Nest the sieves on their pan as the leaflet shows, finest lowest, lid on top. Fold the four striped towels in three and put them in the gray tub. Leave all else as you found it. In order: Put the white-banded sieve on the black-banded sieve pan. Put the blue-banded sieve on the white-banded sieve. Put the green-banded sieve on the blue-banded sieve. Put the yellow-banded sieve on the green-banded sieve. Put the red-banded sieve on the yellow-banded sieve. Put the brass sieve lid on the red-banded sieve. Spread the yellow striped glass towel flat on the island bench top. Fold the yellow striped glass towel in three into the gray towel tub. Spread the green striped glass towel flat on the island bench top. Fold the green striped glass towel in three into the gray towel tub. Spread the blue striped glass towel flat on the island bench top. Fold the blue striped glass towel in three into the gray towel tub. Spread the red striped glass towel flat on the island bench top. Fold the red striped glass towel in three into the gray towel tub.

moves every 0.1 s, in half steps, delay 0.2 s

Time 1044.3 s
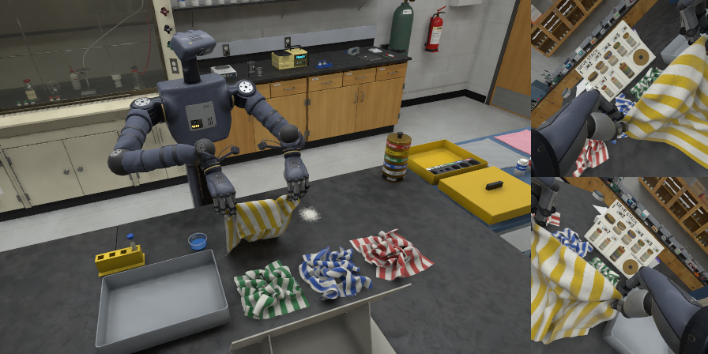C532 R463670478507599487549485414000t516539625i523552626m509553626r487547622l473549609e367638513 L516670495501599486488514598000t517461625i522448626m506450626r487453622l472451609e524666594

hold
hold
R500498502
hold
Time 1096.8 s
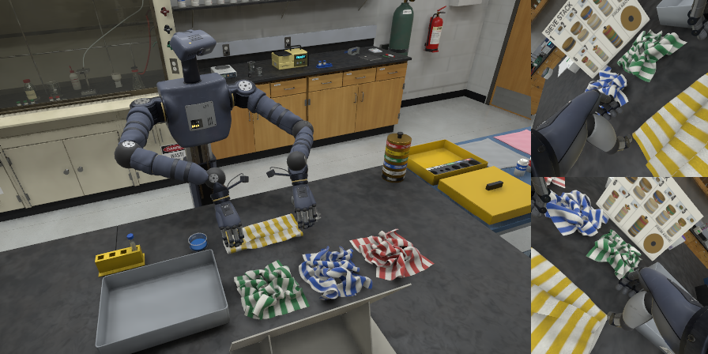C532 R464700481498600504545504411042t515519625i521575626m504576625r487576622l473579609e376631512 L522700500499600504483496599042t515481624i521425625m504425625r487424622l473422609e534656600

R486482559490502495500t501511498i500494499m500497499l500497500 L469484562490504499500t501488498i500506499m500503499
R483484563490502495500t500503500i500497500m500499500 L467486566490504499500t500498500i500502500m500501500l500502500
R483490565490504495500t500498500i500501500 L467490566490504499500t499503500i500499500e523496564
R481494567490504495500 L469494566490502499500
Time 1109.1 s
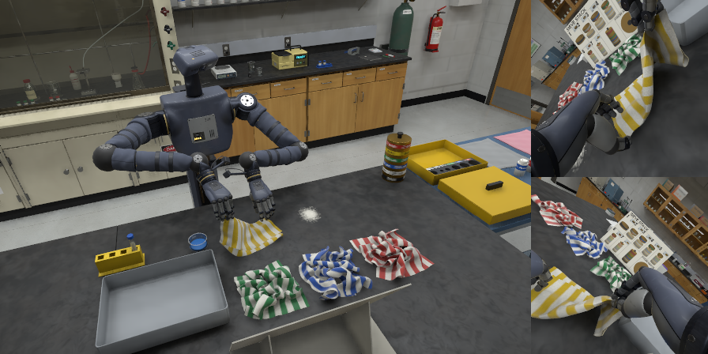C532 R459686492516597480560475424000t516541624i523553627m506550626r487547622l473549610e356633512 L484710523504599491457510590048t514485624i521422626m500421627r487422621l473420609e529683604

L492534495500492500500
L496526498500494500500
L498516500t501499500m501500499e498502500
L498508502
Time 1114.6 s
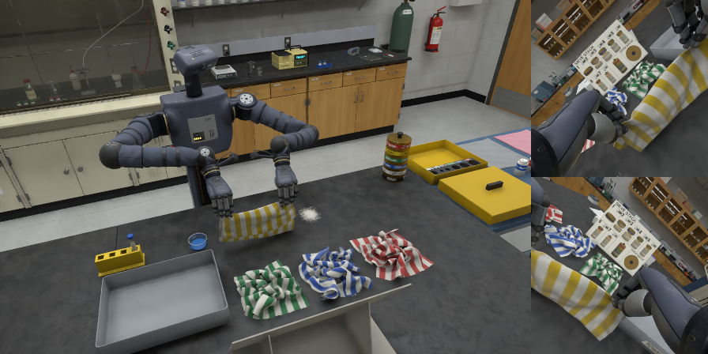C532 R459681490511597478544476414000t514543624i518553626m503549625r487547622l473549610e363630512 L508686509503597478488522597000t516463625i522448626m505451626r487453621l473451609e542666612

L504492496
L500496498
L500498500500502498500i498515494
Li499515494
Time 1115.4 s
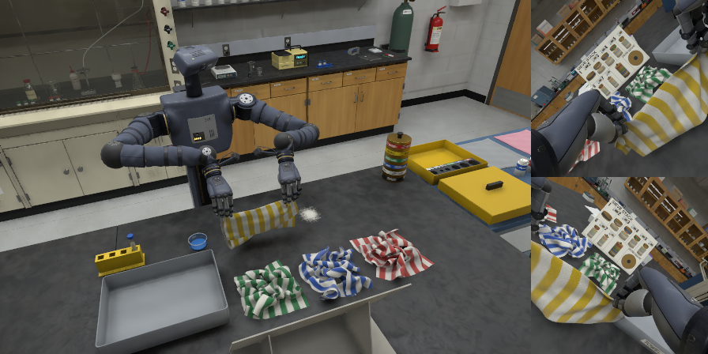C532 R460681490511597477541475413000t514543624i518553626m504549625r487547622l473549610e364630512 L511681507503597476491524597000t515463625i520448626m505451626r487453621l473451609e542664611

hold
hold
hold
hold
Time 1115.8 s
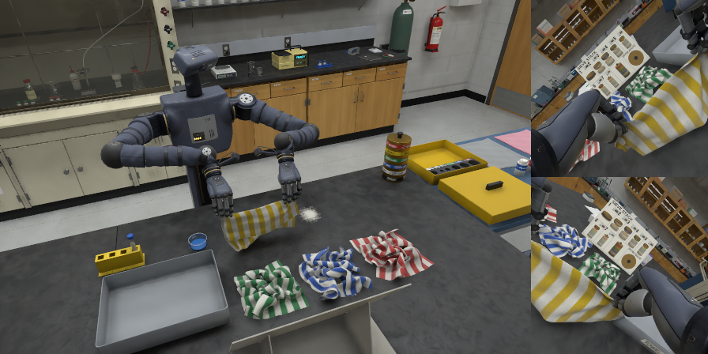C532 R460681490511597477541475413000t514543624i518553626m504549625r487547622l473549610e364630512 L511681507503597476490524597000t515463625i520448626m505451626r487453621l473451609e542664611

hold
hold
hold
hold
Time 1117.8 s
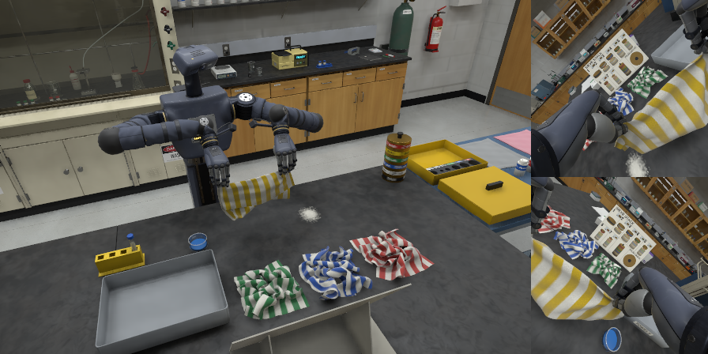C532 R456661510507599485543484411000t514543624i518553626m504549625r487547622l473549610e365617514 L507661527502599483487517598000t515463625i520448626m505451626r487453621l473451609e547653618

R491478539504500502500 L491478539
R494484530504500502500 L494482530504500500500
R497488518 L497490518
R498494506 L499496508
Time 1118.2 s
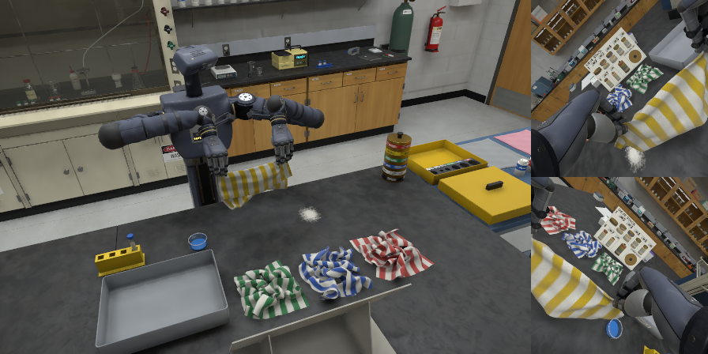C532 R454656520506599489544487411000t514543624i518554626m504549625r487547622l473549610e366613515 L505656536502599487486514598000t515463625i520448626m505451626r487453621l473451609e549650621

hold
hold
hold
hold
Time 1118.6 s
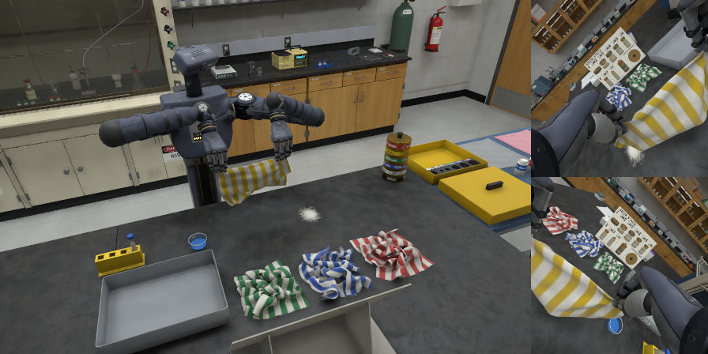C532 R454654522505599489544488411000t514543624i518554626m504549625r487547622l473549610e366612515 L505655539502599488486512598000t515463625i520448626m505451626r487453621l473451609e549649621

hold
R498506504 L498506502
R498516506 L498516506
R495530512502500502500 L497528512502500500500
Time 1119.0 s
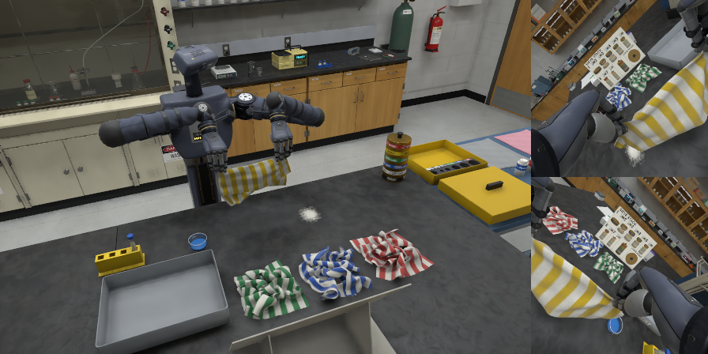C532 R454654522505599489544488411000t514543624i518554626m504549625r487547622l473549610e366612515 L505655539502599488486512598000t515463625i520448626m505451626r487453621l473451609e549649621

R495542516 L495540516
R495548518 L495546518502500500500
R493550520 L493548518
R493548518502498500500 L493550518502498500500
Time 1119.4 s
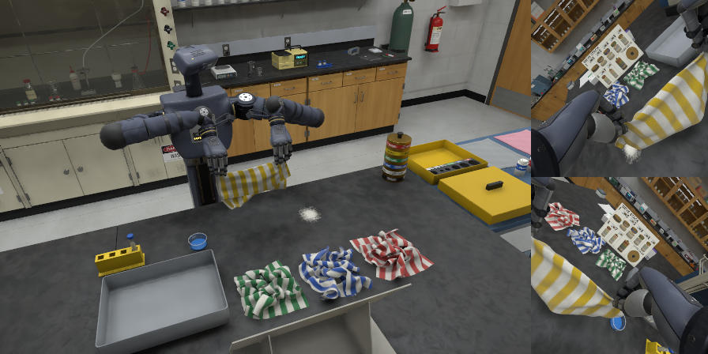C532 R453660524505599490544489411000t514543624i518554626m504549625r487547622l473549610e367615515 L504661541502599489486512598000t515463625i520448626m505451626r487453621l473451609e549651625

R493550516502498502500 L495550516
R495552508502500502500 L497550508502500502500
R500554498 L500552498504500502500
R503552488502500502500 L503552488
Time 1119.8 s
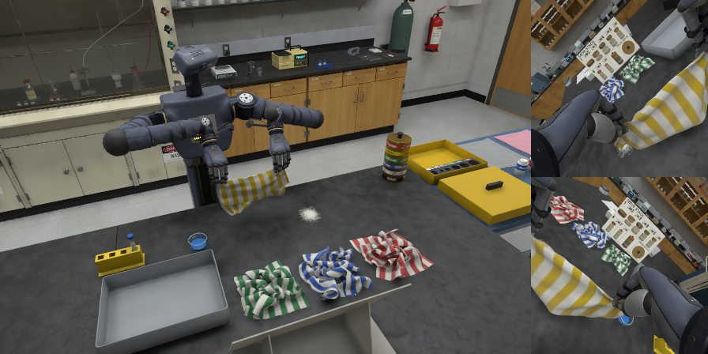C532 R452672528504600491545490411000t514543624i518554626m504549625r487547622l473549610e369620513 L503672545502599490485510598000t515463625i520448626m505451626r487453621l473451609e549655630

R505548480 L505548480502500500500
R508542471504500500500 L508542473504500500500
R511534463504500502500 L513534463
R513526457504500502500 L515526457504500500500e494510471
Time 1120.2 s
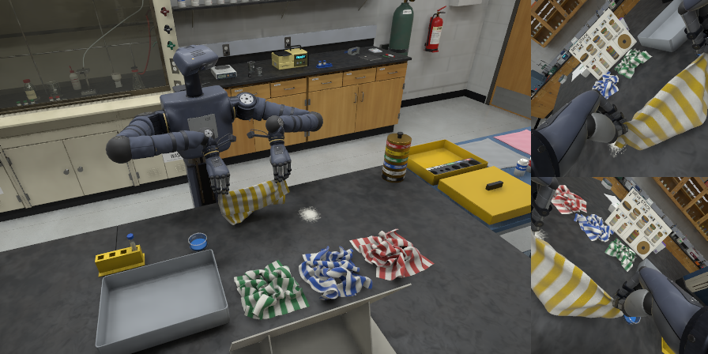C532 R453683526503600492545492411000t514543624i518554626m504549625r487547622l473549610e370626512 L503683543500600492485508599000t515463625i520448626m505451626r487453621l473451609e549659632

R515524455 L515522455e493506465
R516522453504500500500 L516520453502500500500
R516520451504500502500 L516522453504500500500
R516522453504500502500 L516522453504500500500
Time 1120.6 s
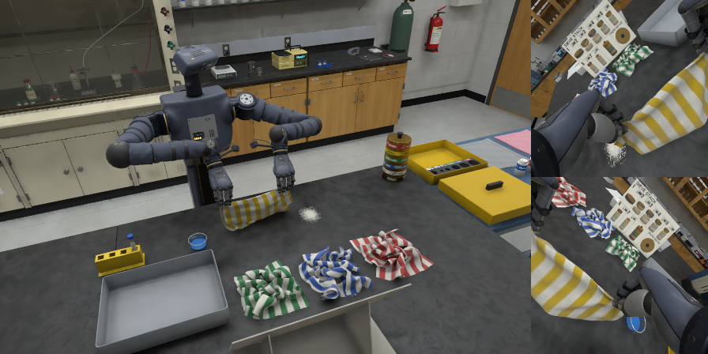C532 R455690517502600495545495411000t515543624i518554626m504549625r487547622l473549610e368631512 L506690534500600495485505599000t515463625i520448626m505451626r487453621l473451609e547662626

R515526455504500502500 L515524455504500500500
R515528455506500502500 L515528455506500500500
R513528457506500502500 L515530457506500500500
R513530457506500502500 L513530457506500500500
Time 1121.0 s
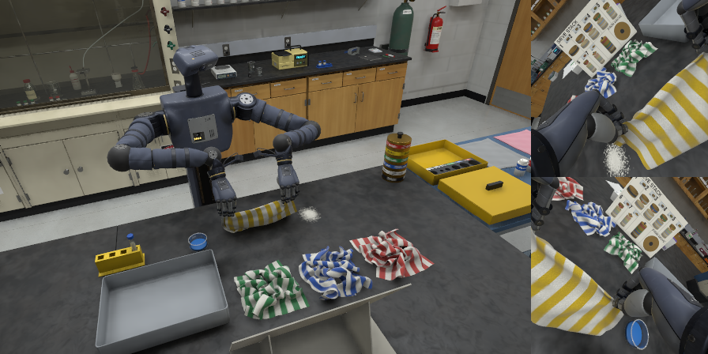C532 R459695507500600499545499411000t515543624i518554626m504549625r487547622l473549610e369634511 L510695524499600499485501599000t515463625i520448626m505451626r487453621l473451609e544665618

R513530457506500502500 L513528457506500500500
R513530457506500502500 L515528457506500500500
R515528457506500502500 L515530457506500500500
R515530459506500502500 L513532459508500501500
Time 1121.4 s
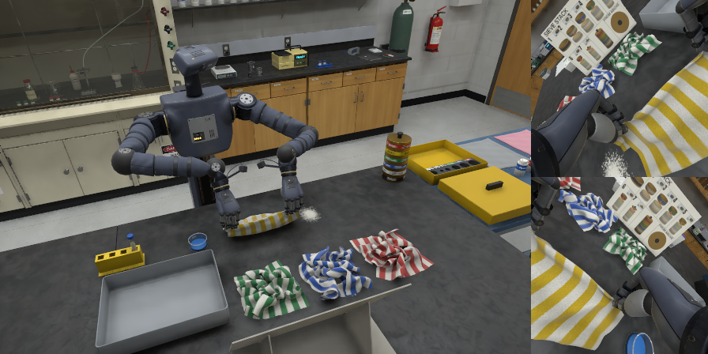C532 R462702497498600504545505411000t515543624i517554626m504549625r487547622l473549610e372638511 L513702514499600504486495599000t515463625i520448626m505451626r487453621l473451609e541667609

R513532459506500504500 L513532459508500501500
R513532461506500504500 L513530461506500500500
R513530465506500502500 L513528465506498500500
R508522475506500502500 L510522475506498500500
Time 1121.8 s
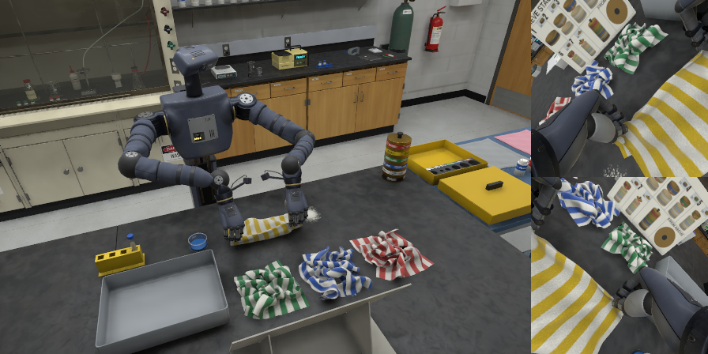C532 R465709488495599509545511411000t515543624i517554626m504549626r487547622l473549610e377641512 L516709505498599511486489598000t515463625i520448626m505451626r487453621l473451609e536668600

R505514484 L505514484
R503506492 L502506494
L500502498
hold
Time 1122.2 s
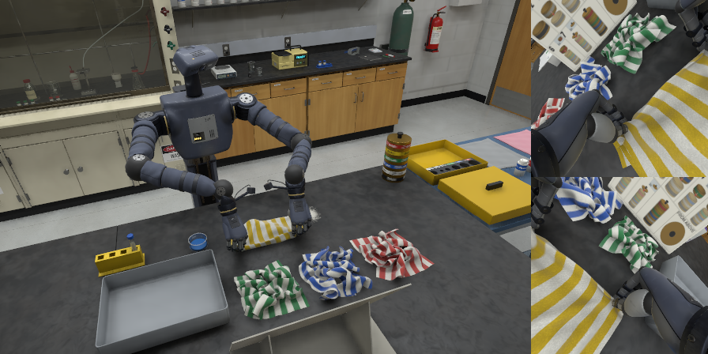C532 R467714482493599514545515412000t515543624i517554626m504549626r487547622l473549610e381645513 L518714499497599515485485598000t515463625i520448626m505451626r487453621l473451609e531669594

hold
R498500500
Rt502520491i502483493m501495497r500501500l499501500 Lt502478491i500513495m499507496r500499500l499499500
Rt501507496i503492497m500503499r499509501l499505500 Lt501489495i501503498m499497498r499491501l498492501
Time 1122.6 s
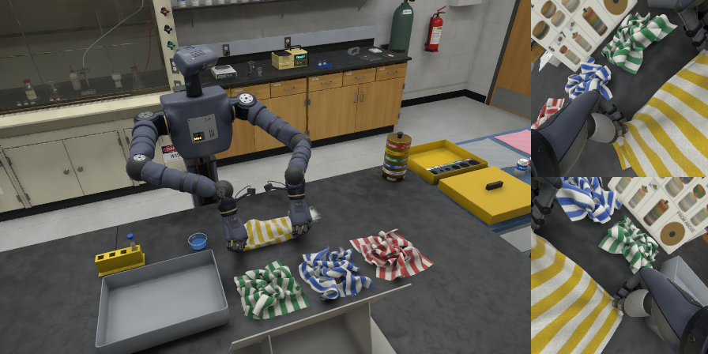C532 R467714482493599513545515412000t515543624i517554626m504549626r487547622l473549610e382645513 L518714498497599515485485598000t515463625i520448626m505451626r487453621l473451609e531669594

Rt500490499i503507499m500513500r499516501l498519501 Lt500506499i501487501m499487500r499479502l498483501
Rt499481500i503515500m500517500r500518500l499521501 Lt500514500i500482500m500477502r500480500l500481500
Rt499480501i502517499m501515500r501512499l501514500 Lt499517501i500482499m501481500l501488499
Rt500487501i501511499m500510500r501509499l502506499 Lt499511501i500491499m500490499r501494499l501493499
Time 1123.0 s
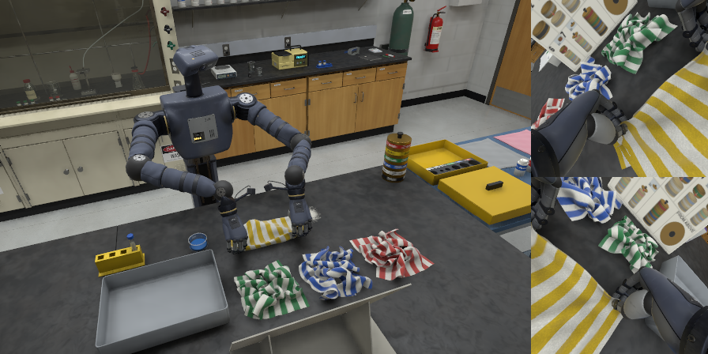C532 R467714482493599513545515412000t516542624i520555626m504553625r487554622l471555610e381645513 L518714499497599515485485598000t516462624i521445626m504447625r486444623l471443610e531669594

Rt500496500i500503499r500506500l501503499 Lt500503500l501495499
Rr500504500
Lm500501500
hold
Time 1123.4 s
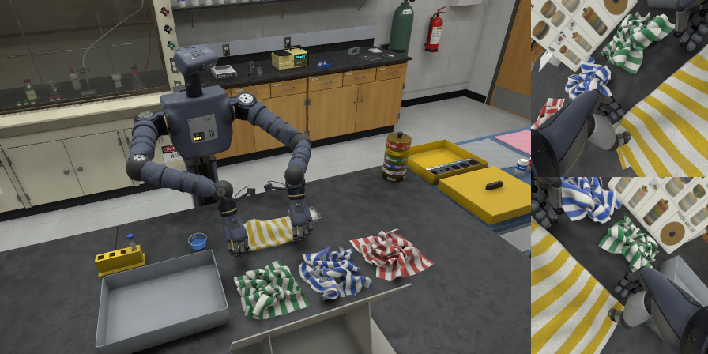C532 R467714482493599513545515412032t515523624i521570625m504570625r487570622l472571610e381645513 L518714498497599515485485598032t515477625i521430625m504429625r487430622l472428609e531669594

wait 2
R500488502t500493500i500507500m500507500r500507500l500507500 L500486502t500507500i500494500m500493500r500493500l500494500
R500472506498500498500 L498472506498502498500
R495454518492500495500 L495454520492502497500e522482522
R490442533488500493500 L491442535488500497500
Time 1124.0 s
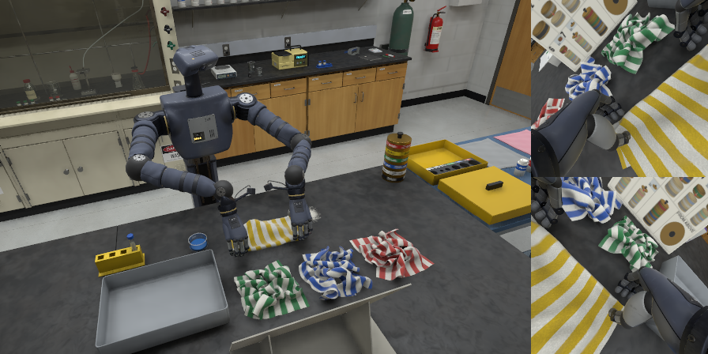C532 R467713482493599513545515412034t515523624i521571625m504571625r487572622l472574610e381644513 L518713499497599515485485598034t515477624i521429625m504429625r487429622l473426609e531668594

R484448555486500493500 L482448555484500497500
R479468573486500493500 L475468572484502499500
R476490578486498493500 L474488580484502499500
R476504578486496493500 L472504580486502499500
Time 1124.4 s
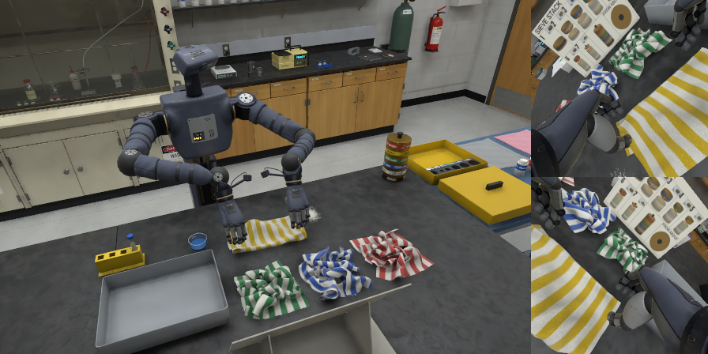C532 R465702489497600505545506411045t515517624i521577625m504577625r487577622l472579610e375638512 L516702506500600506486494599044t515483624i521424625m504423625r487423622l473421609e538666602

R478516575490498495500 L472518576488502499500
R481522567492498495500 L475522568490504499500
R486520547494498498500 L482520553494502500500
R490514529496498498500 L488514533
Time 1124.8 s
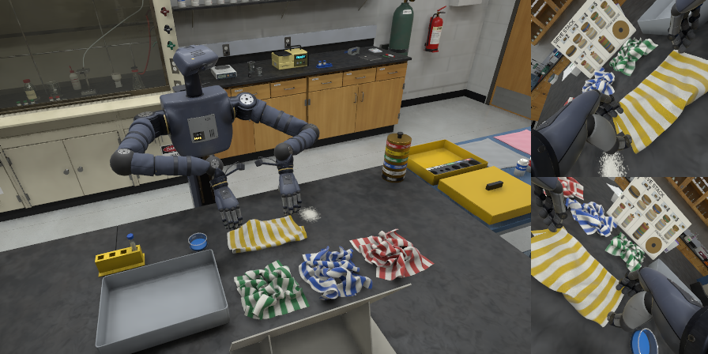C532 R460702506503600495547494412045t515517624i521577625m504577625r487577622l472579610e370638511 L510702523501600494487506599045t515483624i521424625m504423625r487423622l473421609e544668620

R495508514 L493506514500502500500
L498502502
hold
hold
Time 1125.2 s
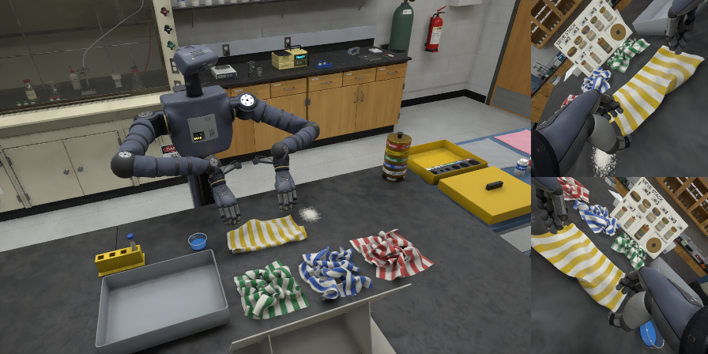C532 R458705513505599491548490413045t515517624i521577625m504577625r487577622l472579610e370641511 L507705531502600491489509599045t515483624i521424625m504423625r487423622l473421609e545669628

R502504502 L500504500
R502510502498500500500 L502510500500498500500
R502518502496500500500 L502522502
R502526502494500498500 L504530502498498502500
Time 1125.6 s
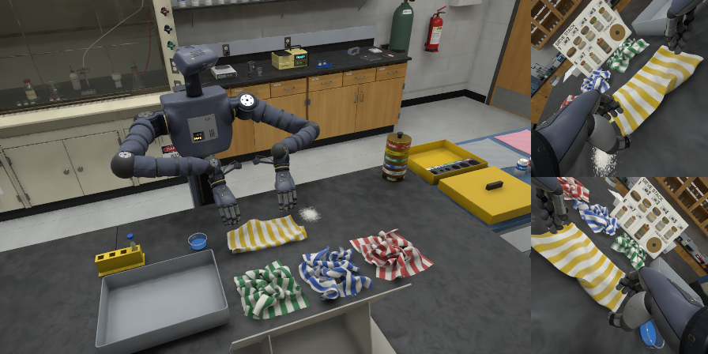C532 R458706513505600492548490413045t515517624i521577625m504577625r487577622l472579610e370641511 L507706530502600491489509599045t515483624i521424625m504423625r487423622l473421609e545669628

R502530504494500496500 L504532502
R502532504494502498500 L504532500500496500500e500506506
R500532504e514516503 L502532500
R500530502496500498500e510514503 L502530500
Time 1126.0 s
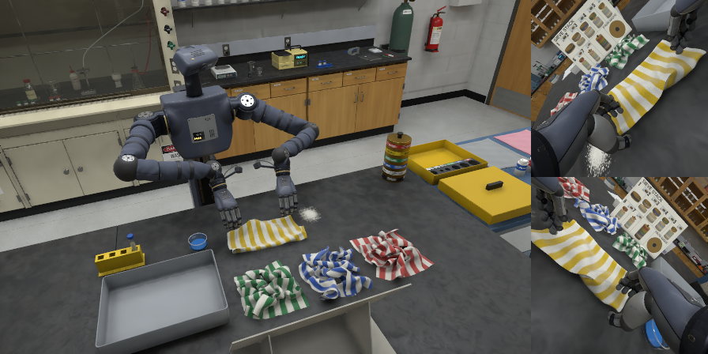C532 R459711514507599488547486413045t515517624i521577625m504577625r487577622l472579610e371644512 L508711531501600490487510599045t515483624i521424625m504423625r487423622l473421609e544671630

R500522500 L500524500498500500500
R500514500 L500514500
R500506500 L500506502
hold
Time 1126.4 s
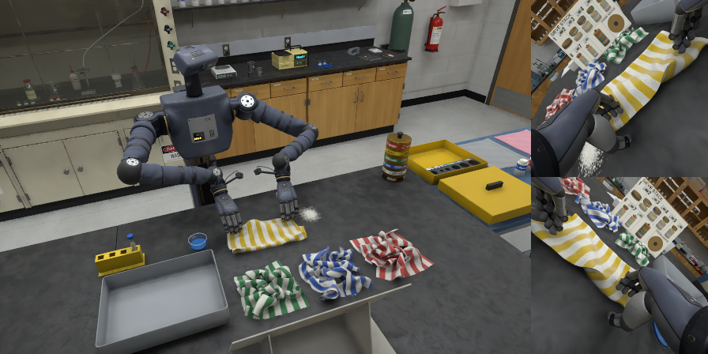C532 R459717514508599485547483413045t515517624i521577625m504577625r487577622l472579610e373648512 L508717531501600490486510599045t515483624i521424625m504423625r487423622l473421609e544673631

hold
hold
Rt501505500i500496500m500495500r500495500l500496500 Lt500495500i500505500m500505500r500506500l500506500
hold
Ri500496500m500495500r500495500 Li500505500m500505500l500506500
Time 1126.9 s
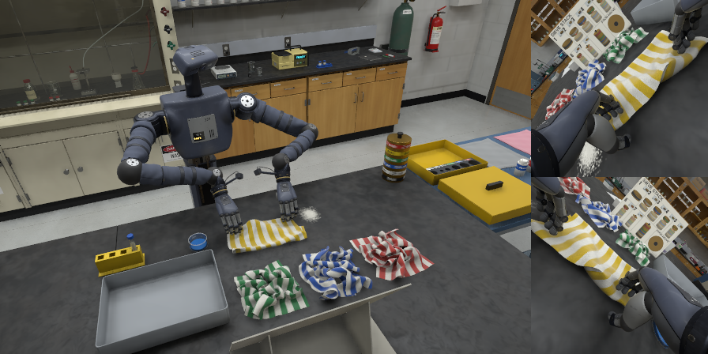C532 R459718514508599485547483413045t514517624i521577625m504577625r487577622l472579610e373648512 L508718531501599490486510598044t515482624i521424625m504423625r487423622l473421609e544673631

Rt500504500i500496500m500495500r500495500l500496500 Lt500495500i500505500m500505500r500506500l500505500
Ri500496500m500495500r500495500l500496500 Li500505500m500505500r500506500l500505500
Rt500504500i500496500m500495500r500495500l500496500 Lt500495500i500505500m500505500r500506500l500505500
Ri500496500m500495500r500495500l501495500 Lt500495500i500505500m500505500r500506500l500505500
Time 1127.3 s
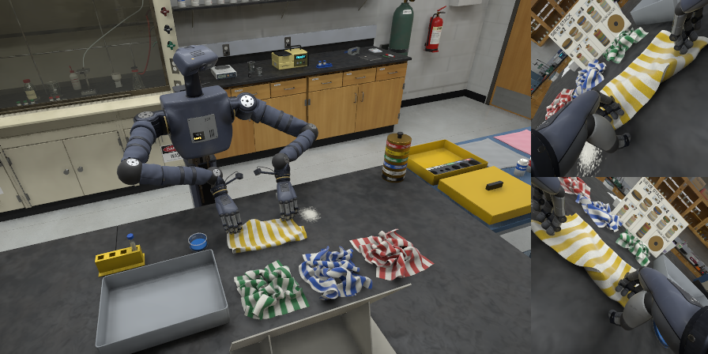C532 R459718514508599485547483413037t515521624i521573625m504572625r487572622l472575610e373648512 L508718531501599490486510598036t515480624i521429625m504429625r487429622l472428609e544673631

Rt500504500i500496500m500495500r500495500l501495500 Lt500494500i500505500m500505500r500506500l500505500
Rt500504500i500496500m500495500r500495500l500495500 Lt500494500i500506500m500505500r500506500l500505500
Rt500504500i500496500m500495500r500495500l500495500 Lt500493500i500506500m500506500r500506500l500505500
Rt500504500i500496500m500495500r500495500l500494500 Lt500493500i500506500m500506500r500506500l500505500
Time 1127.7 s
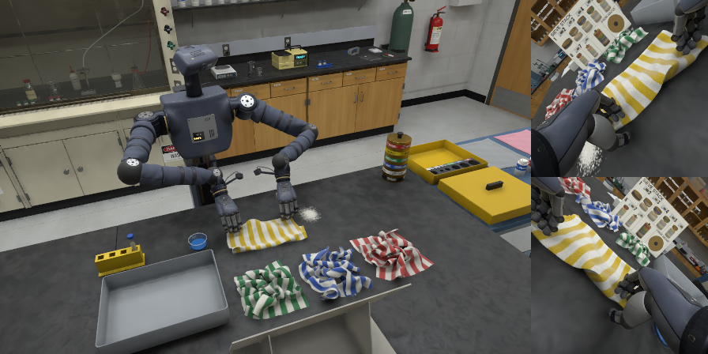C532 R459718514508599485547483413028t515523624i521567625m504565625r487565622l473568610e373648512 L508718531501599490486510598026t515477625i521436626m504436626r487438622l472435609e544673631

Rt500505500i500496500m500495500r500495500l500494500 Lt500492500i500506500m500506500r500506500l500505500
Rt500505500i500496500m500495500r500495500l500494500 Lt500492500i500506500m500506500r500506500l500505500
Rt500505500i500496500m500495500r500495500l500494500 Lt500492499i500506499m500506499r500506499l500505500
Rt500505500i500496500m500495500r500495500l500494500 L500504498t500492499i500507499m500506499r500506499l501505500
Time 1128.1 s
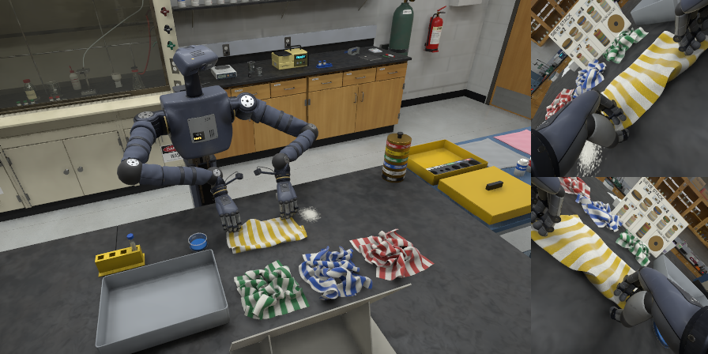C532 R459718514508599485547483413018t515527624i521562625m504558625r487559622l472561610e373648512 L508718531501599490486510598013t515471625i521443626m504443626r487445622l472441609e544673631

Rt500505500i500495500m500494500r500494500l500494499 Lt500492499i500506499m500506500l501505500
Rt500505500i500495500m500494500r500494500l500494499 Ll500505500
Rt500505500i500495500m500494500r500494500l500495500 Lt500492500i500504499m500505500l500504500
R500500500t500505500i500495500 Lt500493498i499503499m501503498
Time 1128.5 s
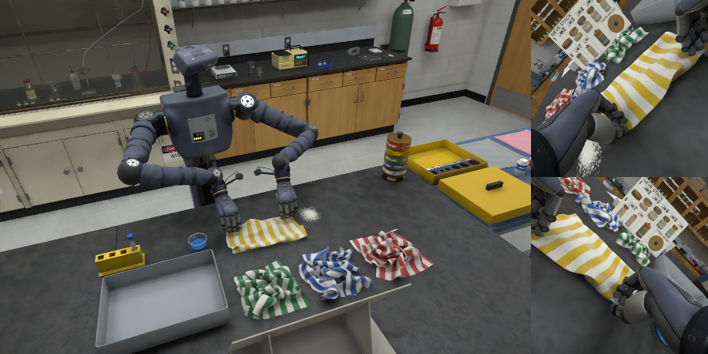C532 R459718514508599485547483413006t515533624i521557625m504552626r487553622l472554610e373648512 L508718531501599490486510598000t515465625i522450626m504449626r487452621l472447609e544673631

Rt500506500i500494500 Lt501484495i499508497m501507497
Rt500507499i500494499 Lt502476490i498511495m501509495
Rt500508499i500494498 Lt502475490i498512495m501509496
Rt500508498m501496498
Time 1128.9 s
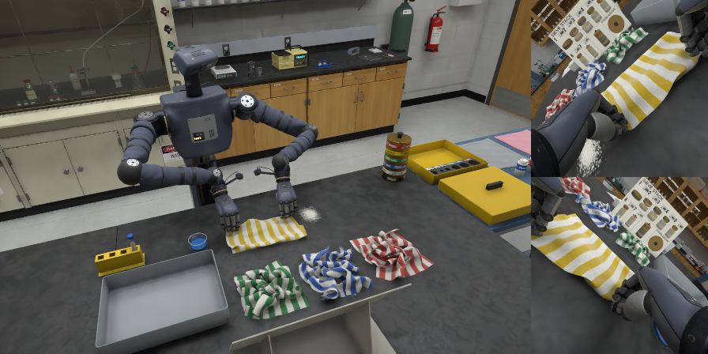C532 R459718514508599485547483413000t515536625i521553626m503549627r487547622l472549610e373648512 L508718531501599489486511598000t515462626i521452625m504450627r487453621l472451609e544673631

Rt501517495i499491497m501494497 Lt503477490
Rt502524490i499488495m501492495
Rt502526489i498486494m501491495
hold
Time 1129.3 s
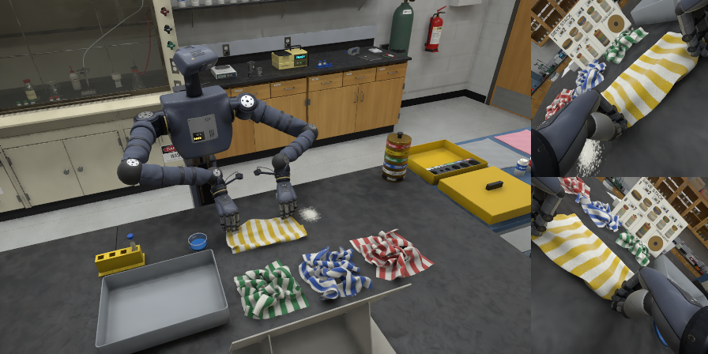C532 R459718514508599485547483413000t516537626i521551626m504549627r487547622l472549610e373648512 L508718531501599489486511598000t515459625i520452625m504451626r487453621l472451609e544673631

hold
hold
R500494498 L502498500
R500486498502500500500 L502490498
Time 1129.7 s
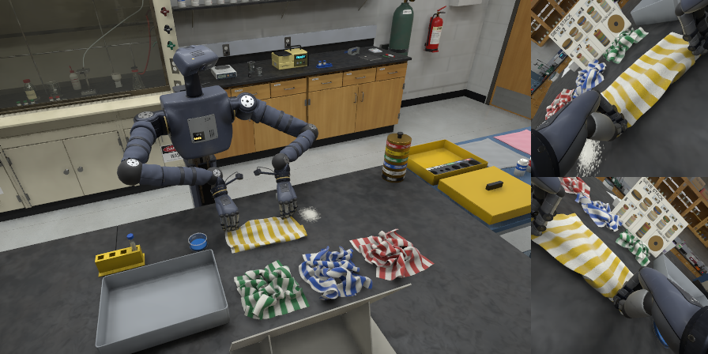C532 R459718514508599485547483413000t513544623i517552626m504545625r487547622l472549610e373648512 L508718531501599489486511598000t515459625i520452625m504451626r487453621l472451609e544673631

R502474498 L502476496502500500500
R502466496502498502500 L500466496
R500462494 L500460494
R503458492502500500500 L503458492
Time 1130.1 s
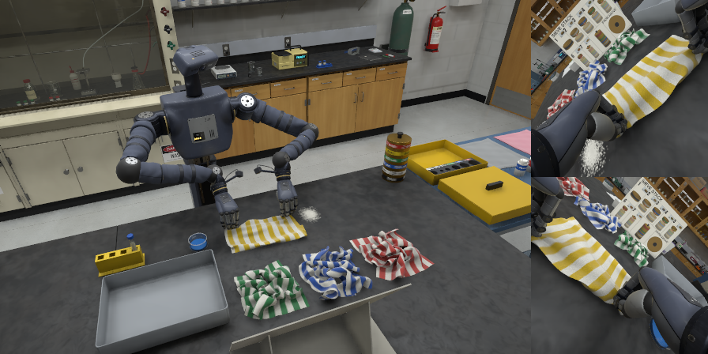C532 R459714514507599486547484413000t513544623i517552626m504545625r487547622l472549610e373646512 L509715530501600490486510599000t514459625i520452625m504451626r487453621l472451609e544672630

R503460492504500500500 L503460490
R503460490504500502500 L505460488
R505462488 L505460486
R505466488502500502500 L503464488
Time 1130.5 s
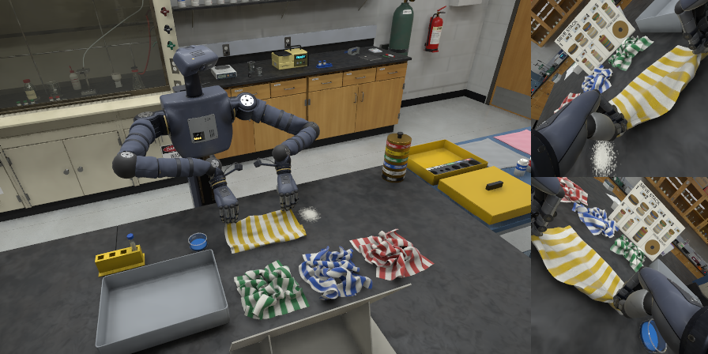C532 R460705512507599488548487413000t513544623i517552626m504545625r487547622l472549610e371641511 L509706529501600490486510599000t514459625i520452625m504451626r487453621l472451609e545669628

R503474492 L501474492
R500484496 L502484496
Rt503508497i503492497m500502499r500504500l501504500 L502492498
hold
